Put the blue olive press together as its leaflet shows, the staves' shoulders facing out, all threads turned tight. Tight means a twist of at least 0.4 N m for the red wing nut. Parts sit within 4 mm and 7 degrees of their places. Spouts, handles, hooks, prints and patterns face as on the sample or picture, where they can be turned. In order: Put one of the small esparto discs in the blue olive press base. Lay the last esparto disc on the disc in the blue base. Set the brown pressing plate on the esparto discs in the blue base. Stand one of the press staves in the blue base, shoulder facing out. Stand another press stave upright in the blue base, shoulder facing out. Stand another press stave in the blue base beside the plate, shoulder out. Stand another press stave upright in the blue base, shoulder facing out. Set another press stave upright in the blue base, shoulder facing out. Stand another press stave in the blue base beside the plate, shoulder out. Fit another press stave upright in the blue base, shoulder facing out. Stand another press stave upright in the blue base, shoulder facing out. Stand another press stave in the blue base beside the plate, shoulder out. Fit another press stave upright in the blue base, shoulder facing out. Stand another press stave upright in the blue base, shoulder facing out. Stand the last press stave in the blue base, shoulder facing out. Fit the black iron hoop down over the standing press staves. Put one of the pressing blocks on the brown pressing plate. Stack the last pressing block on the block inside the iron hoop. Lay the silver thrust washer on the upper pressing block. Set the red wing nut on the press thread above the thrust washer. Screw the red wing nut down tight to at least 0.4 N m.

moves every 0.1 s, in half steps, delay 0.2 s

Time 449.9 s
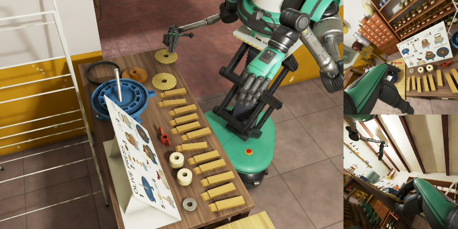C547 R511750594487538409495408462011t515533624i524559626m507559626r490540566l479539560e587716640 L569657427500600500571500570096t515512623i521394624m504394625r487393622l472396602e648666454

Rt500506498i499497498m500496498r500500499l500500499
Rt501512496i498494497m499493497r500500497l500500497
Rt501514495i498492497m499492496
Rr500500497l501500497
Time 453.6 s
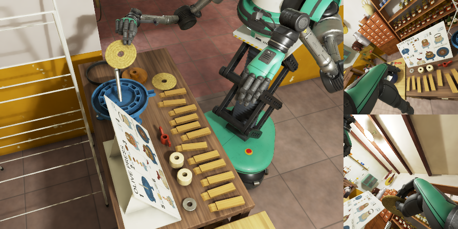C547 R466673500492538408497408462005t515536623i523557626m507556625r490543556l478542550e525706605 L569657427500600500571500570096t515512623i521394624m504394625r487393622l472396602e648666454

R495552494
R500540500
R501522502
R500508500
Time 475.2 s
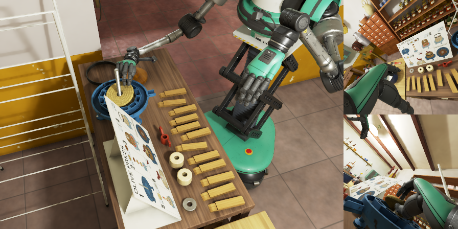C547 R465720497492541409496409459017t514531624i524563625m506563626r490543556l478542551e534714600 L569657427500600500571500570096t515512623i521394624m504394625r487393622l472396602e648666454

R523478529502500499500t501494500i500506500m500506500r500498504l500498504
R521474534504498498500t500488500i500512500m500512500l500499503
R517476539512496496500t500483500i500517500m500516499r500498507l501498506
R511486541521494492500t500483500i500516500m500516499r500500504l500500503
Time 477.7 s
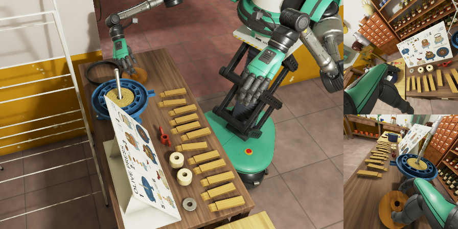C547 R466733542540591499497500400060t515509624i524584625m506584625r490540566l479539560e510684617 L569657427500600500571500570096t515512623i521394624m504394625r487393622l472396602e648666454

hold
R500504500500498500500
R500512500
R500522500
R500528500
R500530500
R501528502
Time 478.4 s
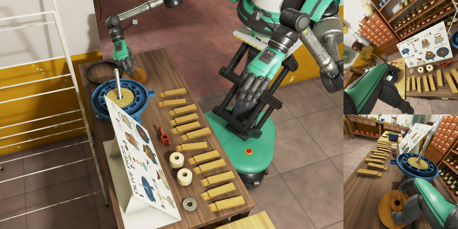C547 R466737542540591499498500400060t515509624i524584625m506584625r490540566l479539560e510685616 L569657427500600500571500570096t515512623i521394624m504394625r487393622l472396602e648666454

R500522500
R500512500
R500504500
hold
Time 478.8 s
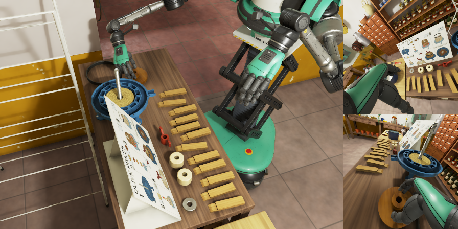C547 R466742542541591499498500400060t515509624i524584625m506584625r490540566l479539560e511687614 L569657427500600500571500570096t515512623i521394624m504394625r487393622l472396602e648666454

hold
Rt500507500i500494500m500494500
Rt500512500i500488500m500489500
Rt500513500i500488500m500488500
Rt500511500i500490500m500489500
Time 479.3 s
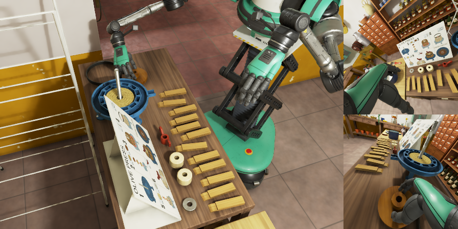C547 R466742542540591499498500400054t515512624i524581625m506582625r490540566l479539560e511687614 L569657427500600500571500570096t515512623i521394624m504394625r487393622l472396602e648666454

Rt500503500i500499500m500499500
Rt501511498i499496499m500497498r500501498l500500498
Rt501520495i499492498m500494497r500500497
Rt501520495i499491498m500492497r500500497l501500497
Rt501522495i499487498m500488497r500500497
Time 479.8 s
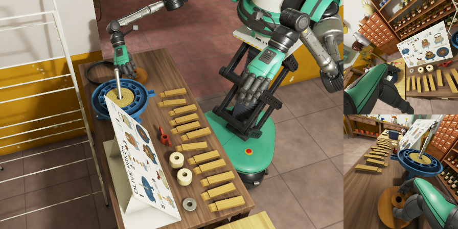C547 R466742542540591499498500400038t515521624i524574625m506574625r490540565l479539559e511687614 L569657427500600500571500570096t515512623i521394624m504394625r487393622l472396602e648666454

Rt502521495i498486497r500500497l501501497
Rr500500497
Ri498487497r500500497l500500498
Rt502522494r500500497l500500498
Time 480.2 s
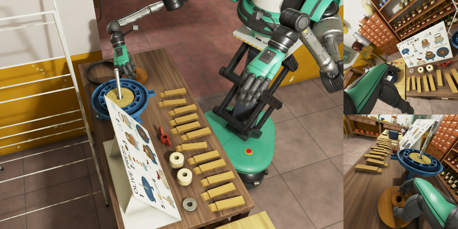C547 R466742542540591499498500400037t515521624i524573625m506573625r490540561l479540555e511687614 L569657427500600500571500570096t515512623i521394624m504394625r487393622l472396602e648666454

R500496500
R500488500
R500470500r499501499l500501498
R500448500500502500500
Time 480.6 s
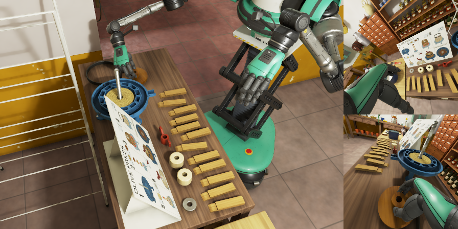C547 R466742542540591500498500400037t515521624i524573625m506573625r491540558l479540553e511686615 L569657427500600500571500570096t515512623i521394624m504394625r487393622l472396602e648666454

R501424502500504500500
R501404502500506500500r500501499l500501499e491464531
R501394502500508500500
R501390502500510500500
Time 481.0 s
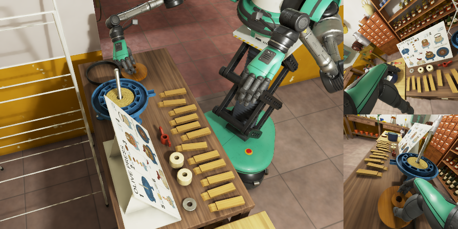C547 R466730542540592499496500400037t515521624i524573625m506573625r490541557l479541551e509682619 L569657427500600500571500570096t515512623i521394624m504394625r487393622l472396602e648666454

R501388502499510498500r500502499
R500386500499510498500
R499392494500510500500
R497400486500512500500
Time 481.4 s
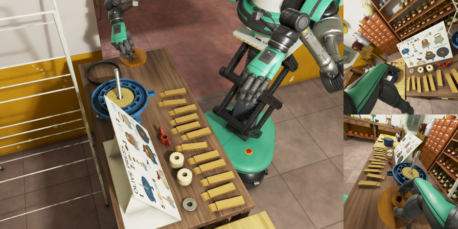C547 R466707542540592495489500401037t515521624i524573625m506573625r490542556l478542551e508675624 L569657427500600500571500570096t515512623i521394624m504394625r487393622l472396602e648666454

R496416469500518500500
R492434444500522500500
R488450421500526500500
R484462405500530500500e488484439
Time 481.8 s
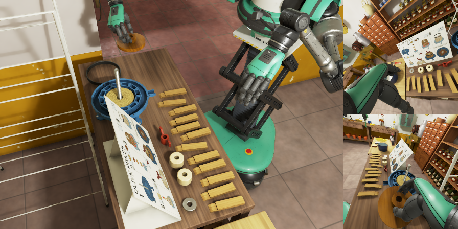C547 R465688537539592491478500402037t515521624i524573625m506573625r490543556l478542551e505670619 L569657427500600500571500570096t515512623i521394624m504394625r487393622l472396602e648666454

R485470398500534500500
R486470395500534500500
R486472395500534500500
R484470396498534501500
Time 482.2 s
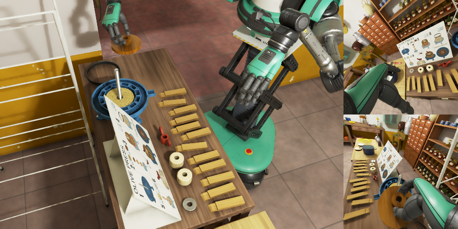C547 R462680517537591483457501410037t515521624i524573625m506573625r490543556l478542551e503667605 L568657427500600500571500570096t515512623i521394624m504394625r487393622l472396602e648666454

R484476401498534501500
R487488411499530503500
R490504429499524503500
R493520454499518503500
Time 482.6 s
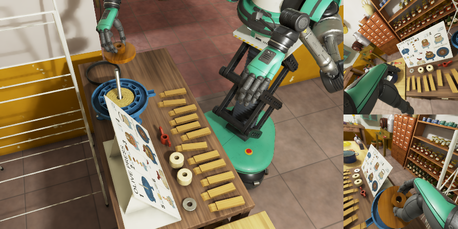C547 R458675496532591475438501422037t515521624i524573625m506573625r490543556l478542551e504662589 L569657427500600500571500570096t515512623i521394624m504394625r487393622l472396602e648666454

R496528478500512500500
R498524492
R499514498
hold
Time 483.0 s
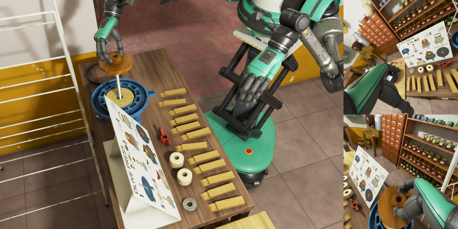C547 R457679487529591472429501429037t515521624i524573625m506573625r490543556l478542551e505663584 L569657427500600500571500570096t515512623i521394624m504394625r487393622l472396602e648666454

hold
R501498502
hold
hold
hold
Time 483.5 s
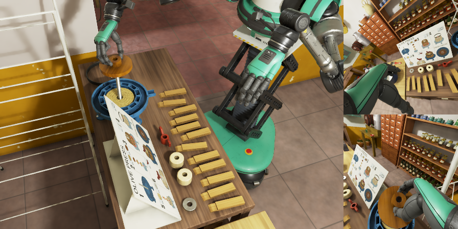C547 R457680487529591472429500429037t515521624i524573625m506573625r490543556l478542551e505663585 L569657427500600500571500570096t515512623i521394624m504394625r487393622l472396602e648666454

R501500502
R501502502501500502500
R501504502
R501508502501500502500
R499512503501500502500
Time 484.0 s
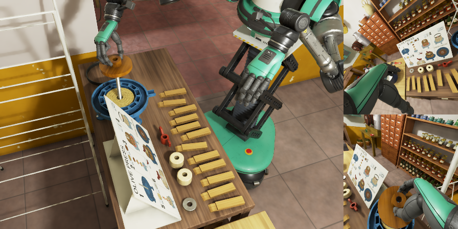C547 R457681487528592472429500429037t515521624i524573625m506573625r490543556l478542551e505664585 L569657427500600500571500570096t515512623i521394624m504394625r487393622l472396602e648666454

R498514501t503522494
R500512500
R502510499
R501506502
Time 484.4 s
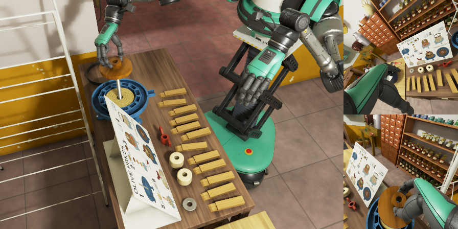C547 R457684487527592472429500429037t516521624i524573625m506573625r490543556l478542551e505665585 L569657427500600500571500570096t515512623i521394624m504394625r487393622l472396602e648666454

hold
R501500502
hold
hold
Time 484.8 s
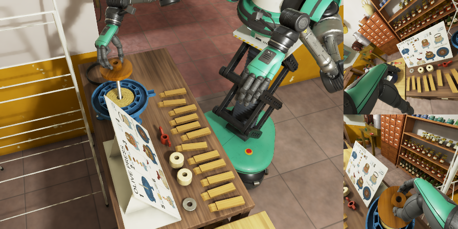C547 R457685487527592472429500429037t516521624i524573625m506573625r490543556l478542551e505666586 L569657427500600500571500570096t515512623i521394624m504394625r487393622l472396602e648666454

R500498500
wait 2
R500506500
R500516500
R501534502
R501546502e500518513
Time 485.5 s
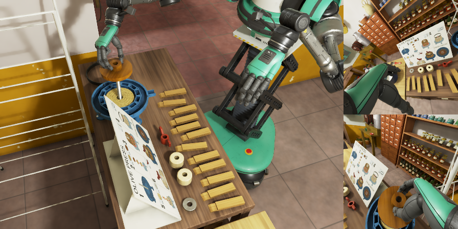C547 R456687487527592472429500429037t516521624i524573625m506573625r490543556l478542551e506667586 L569657427500600500571500570096t515512623i521394624m504394625r487393622l472396602e648666454

R500560500e502520513
R500566500499500503500
R500568500
R501568502
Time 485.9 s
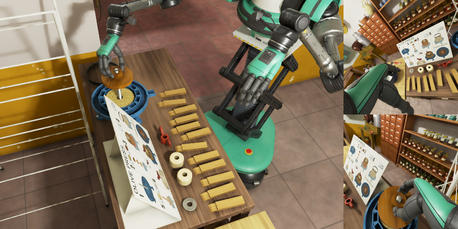C547 R456699487527592472429499429037t516521624i524573625m506573625r490543556l478542551e506671588 L569657427500600500571500570096t515512623i521394624m504394625r487393622l472396602e648666454

R501566502
R500562500
R500554500
R500540500
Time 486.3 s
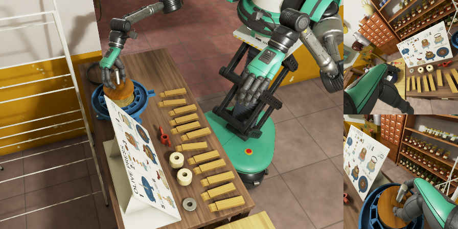C547 R456713487526592472429499429037t516521624i524573625m506573625r490543556l478542551e508677589 L569657427500600500571500570096t515512623i521394624m504394625r487393622l472396602e648666454

R501524502
R500510500
hold
hold
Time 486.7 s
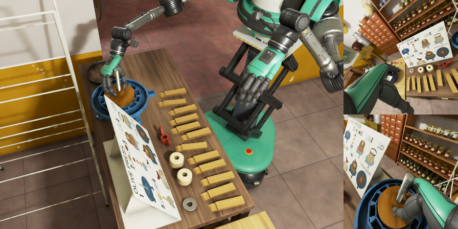C547 R456719487526592472429499429037t516521624i524573625m506573625r490543556l478542551e509679588 L569657427500600500571500570096t515512623i521394624m504394625r487393622l472396602e648666454

Rt501522494m500490497
R501498502
R501500502t501517496i499490498m500492498
Rt500506499i500497499m500497499
Rt500499500i500501500m500501500
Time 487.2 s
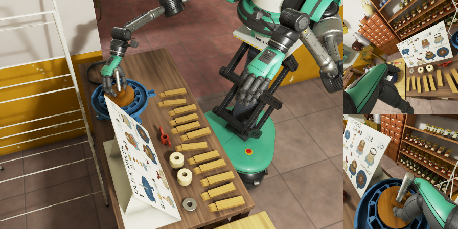C547 R456720487526592472429499429037t516521624i524573625m506573625r490543556l478542551e509679588 L569657427500600500571500570096t515512623i521394624m504394625r487393622l472396602e648666454

R500502500t500499500i500501500m500501500
Rt500498500i500502500m500502500
Rt500498500i500502500m500502500
R501500502t500495500i500506500m500506500r500499501l500499501
R499494503t500493500i499506500m500509500r500499502
R496488504t500495500m500509500r500498506l500499504
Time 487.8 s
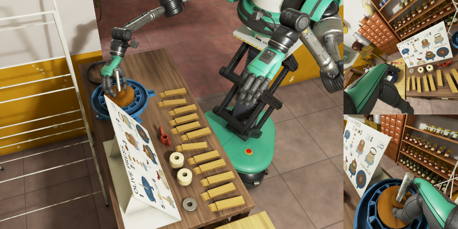C547 R456720487526592472429499429045t516517624i524577625m506576625r490543556l478541551e509680588 L569657427500600500571500570096t515512623i521394624m504394625r487393622l472396602e648666454

R489474510m500504500r500499504l500499504
R487466520501498502500i500501500m500499500l501499506
R486466536503492505500m500498500r500498503
R490474552504484507500r500498504l501499504
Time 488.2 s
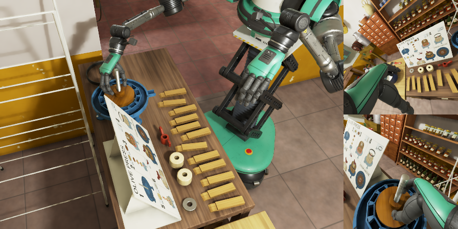C547 R455716490526593472429499429056t516512624i523581625m506583625r490541561l478540556e508678590 L569657427500600500571500570096t515512623i521394624m504394625r487393622l472396602e648666454

R494490570505474511500t499500500l500500502
R499502583507466514500r500500502l500500501
R502512595509462518500r500501501e495498576
R504514598507462519500r500501501
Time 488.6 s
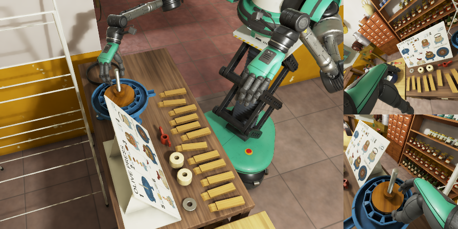C547 R453713503522595480442497418055t515512624i524582625m506582625r490539565l479539559e506678600 L569657427500600500571500570096t515512623i521394624m504394625r487393622l472396602e648666454

R505518600509462518500
R506516598509460518500
R506518598509460518500
R506518598509460518500
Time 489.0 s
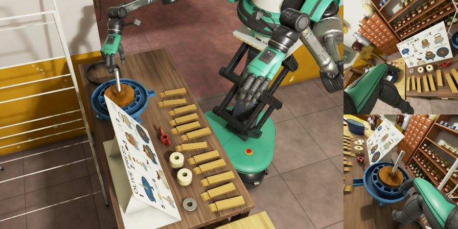C547 R453717524513599491468496406055t515512624i524582625m506582625r490540566l479539559e507677616 L569657427500600500571500570096t515512623i521394624m504394625r487393622l472396602e648666453

R504516589510464515500
R504512576507470514500
R502508555504478509500
R502506535504486504500
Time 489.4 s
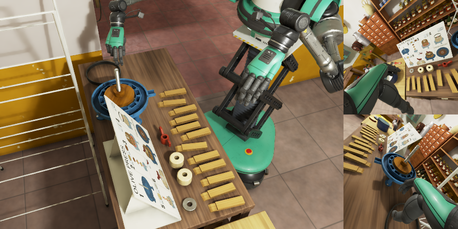C547 R454720543502600499493499400055t515512624i524582625m506582625r490540566l479539559e509675628 L569657427500600500571500570096t515512623i521394624m504394625r487393622l472396602e648666454

R501502515
hold
R500500500500500500500
hold
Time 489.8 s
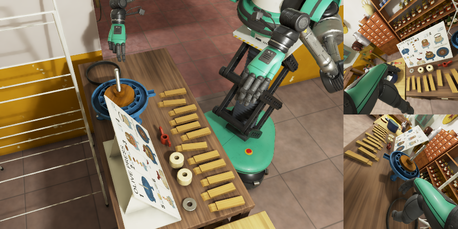C547 R454721548499600501499501400055t515512624i524582625m506582625r490540566l479539559e510674631 L569657427500600500571500570096t515512623i521394624m504394625r487393622l472396602e648666453

hold
B504504496
B510511489
B518520481
B525528474
B531534468
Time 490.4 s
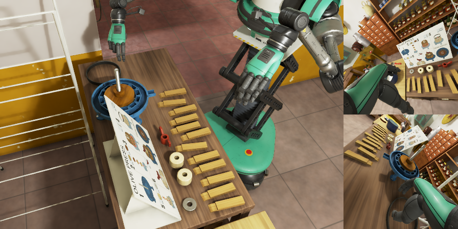C547 R454721548499600500497500400055t515512624i524582625m506582625r490540566l479539559e512674629 L566656426500600500573500568096t515512623i521394624m504394625r487393622l472396602e645666447

B536538464
B539541461
B540542460
B539541460
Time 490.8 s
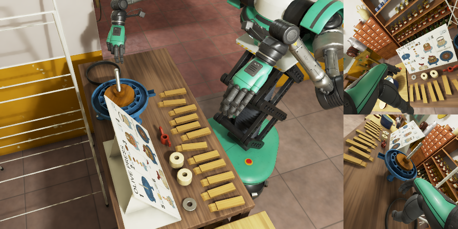C547 R453720543499600501488500401055t515512624i524582625m506582625r490540566l479539559e518674618 L553657411500600500579500561096t515512623i521394624m504394625r487393622l472396602e633666424

B537539462
B533536465
B528531471
B521524477
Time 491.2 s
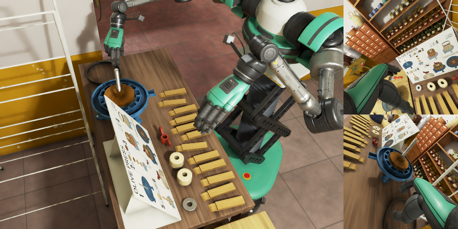C547 R450721539499600501476501403055t515512624i524582625m506582625r490540566l479539559e524674607 L535658396500600501585500552096t515512623i521394624m504394625r487393622l472396602e616666401

B514516485
B507507492
R503498505
hold
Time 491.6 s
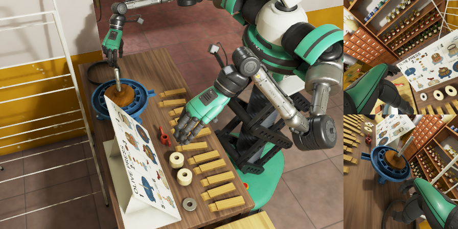C547 R449721537500600501471501404055t515512624i524582625m506582625r490540566l479539559e527674601 L525658389500600501588500547096t515512623i521394624m504394625r487393622l472396602e608666392

hold
hold
hold
hold
